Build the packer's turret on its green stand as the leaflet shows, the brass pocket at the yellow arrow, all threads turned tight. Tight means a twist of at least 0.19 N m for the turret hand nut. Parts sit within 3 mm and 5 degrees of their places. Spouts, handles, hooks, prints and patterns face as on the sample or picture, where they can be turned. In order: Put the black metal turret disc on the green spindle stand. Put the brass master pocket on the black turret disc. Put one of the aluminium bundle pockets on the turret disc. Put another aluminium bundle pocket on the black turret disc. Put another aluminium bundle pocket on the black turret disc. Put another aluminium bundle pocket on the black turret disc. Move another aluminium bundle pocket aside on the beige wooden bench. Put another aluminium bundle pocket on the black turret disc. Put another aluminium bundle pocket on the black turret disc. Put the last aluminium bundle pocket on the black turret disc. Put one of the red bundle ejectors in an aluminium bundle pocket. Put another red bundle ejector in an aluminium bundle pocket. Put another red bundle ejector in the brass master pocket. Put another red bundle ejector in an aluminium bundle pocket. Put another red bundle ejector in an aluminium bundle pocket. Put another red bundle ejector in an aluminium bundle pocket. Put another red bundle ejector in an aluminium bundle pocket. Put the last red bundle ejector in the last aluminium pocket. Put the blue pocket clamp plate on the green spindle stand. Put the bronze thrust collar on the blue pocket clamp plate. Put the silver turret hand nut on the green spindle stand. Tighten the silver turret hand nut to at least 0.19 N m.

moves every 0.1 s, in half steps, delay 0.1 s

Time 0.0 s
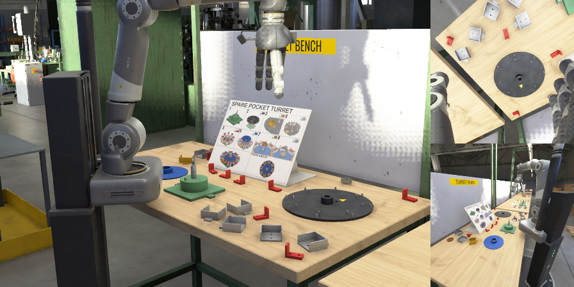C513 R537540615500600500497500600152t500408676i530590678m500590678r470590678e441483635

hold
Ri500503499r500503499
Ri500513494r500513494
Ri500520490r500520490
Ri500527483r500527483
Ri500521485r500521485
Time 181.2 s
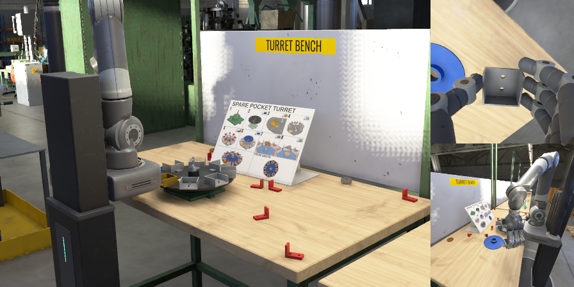C513 R391600743500600501402500521055t500461676i530531677m500540678r470539678e413482660

R500512500
R500504500500500500500
hold
hold
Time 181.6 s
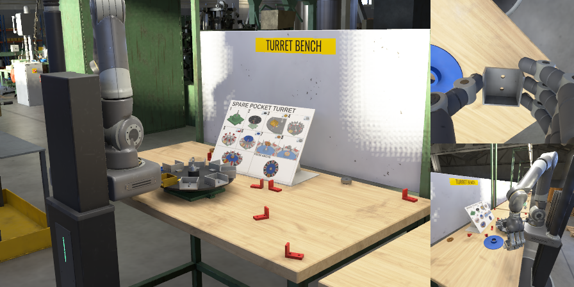C513 R391603742500600500402500519055t500461676i530531677m500540678r470539678e414482661

hold
hold
B500500498
B500500496
B500500495
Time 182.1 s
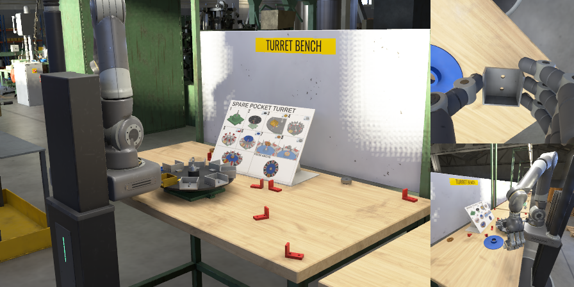C513 R391603742500600500402500520055t500461676i530531677m500540678r470539678e414482661

B500500494
B500500493
B500500492
B500500491
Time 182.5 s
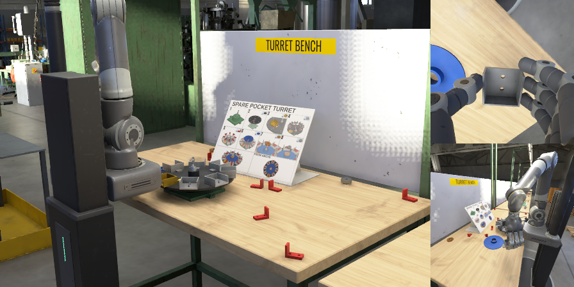C513 R393603742500600500402500522055t500461676i530531677m500540678r470539678e415482661

B500500490
B500500488
B500500487
B500500487
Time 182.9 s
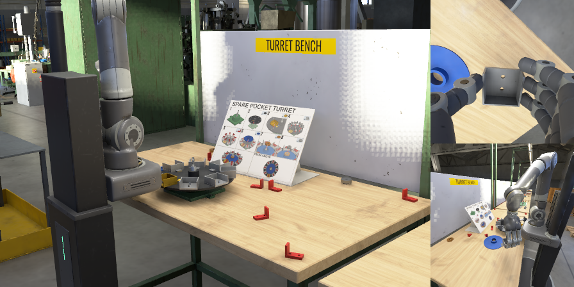C513 R396603743500600500403500525055t500461676i530531677m500540678r470539678e415482661

B500500486
B500500485
B500500485
B500500484
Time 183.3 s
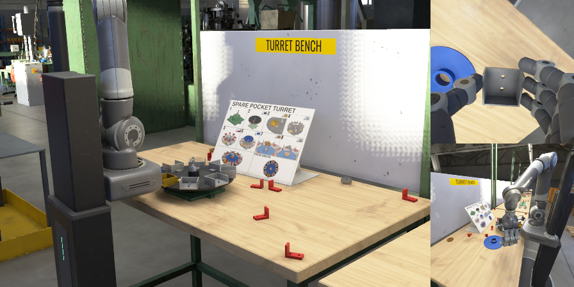C513 R400603743500600500404500529055t500461676i530531677m500540678r470539678e416482661

B500500483
B500500483
B500500483
B500500483
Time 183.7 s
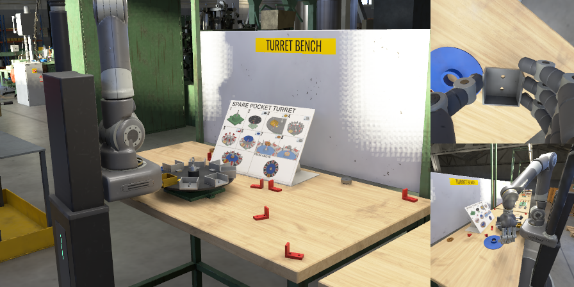C513 R406603743500600500406500534055t500461676i530531677m500540678r470539678e417482660

B500500482
B500500482
B500500482
B500500483
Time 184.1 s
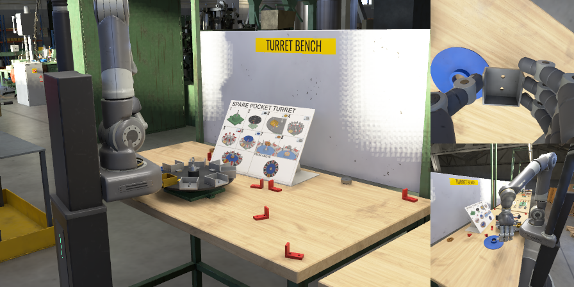C513 R411603743500600500408500539055t500461676i530531677m500540678r470539678e418482660

B500500483
B500500483
B500500483
B500500484
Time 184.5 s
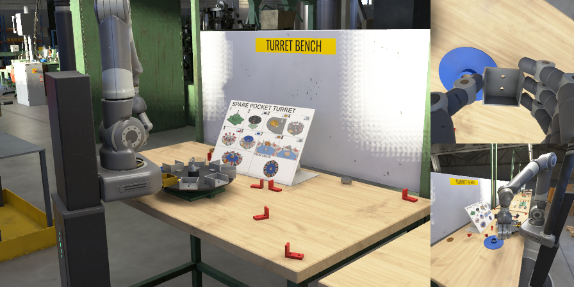C513 R416603743500600500410500544055t500461676i530531677m500540678r470539678e418482659

B500500485
B500500485
B500500486
B500500487
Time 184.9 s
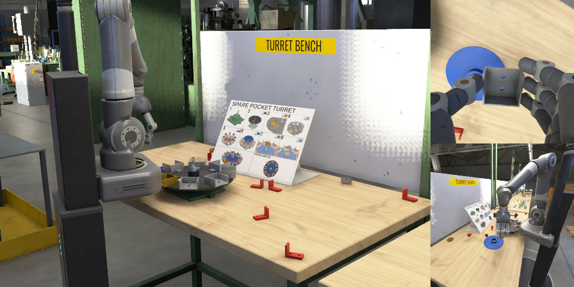C513 R421603742500600500412500548055t500461676i530531677m500540678r470539678e419482658

B500500488
B500500488
B500500503
hold
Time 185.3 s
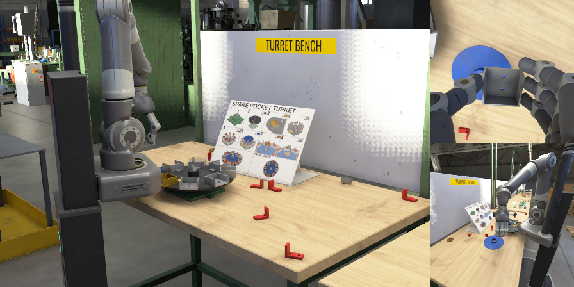C513 R424603742500600500414500551055t500461676i530531677m500540678r470539678e420482658

hold
hold
hold
hold
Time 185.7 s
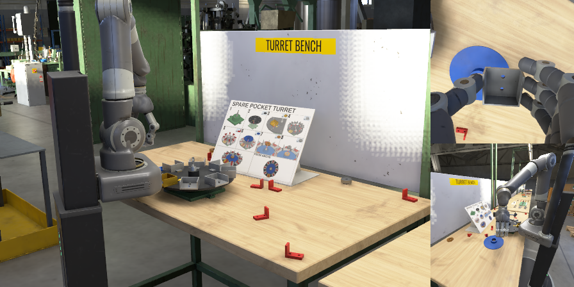C513 R423603742500600500413500549055t500461676i530531677m500540678r470539678e419482658

hold
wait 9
B500500503
B500500507
B500500509
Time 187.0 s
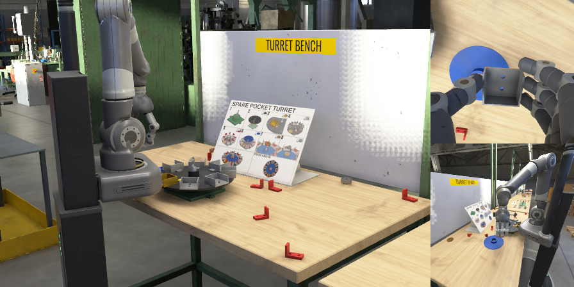C513 R422603742500600500413500549055t500461676i530531677m500540678r470539678e419482658

B500500508
R500496500 B500500498
R504486500
R515476501500502500500
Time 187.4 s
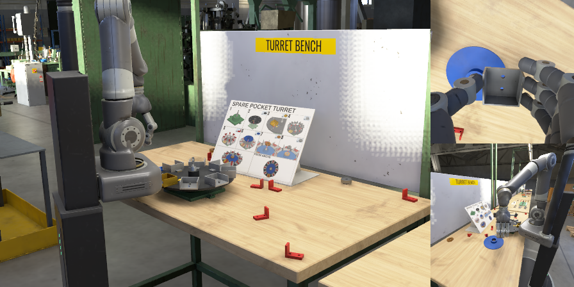C513 R421603742500600500412500548055t500461676i530531677m500540678r470539678e419482658

R535472506500510500500
R555478511500518500500
R569490513500526500500
R575496514500530500500
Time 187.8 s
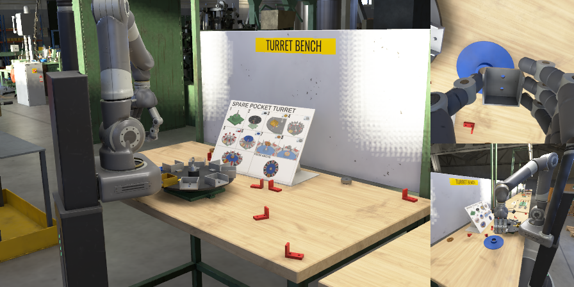C513 R428598743500600500416500554055t500461676i530531677m500540678r470539678e418482657

R577500515500532500500
R574502513500530500500
R564512511500526500500
R547520509501520498500
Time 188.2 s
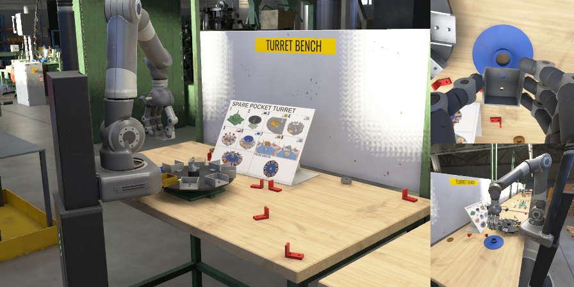C513 R445598747499600500431500572055t500461676i530531677m500540678r470539678e427483661

R526526506
R510522503501502498500
R501512498
hold
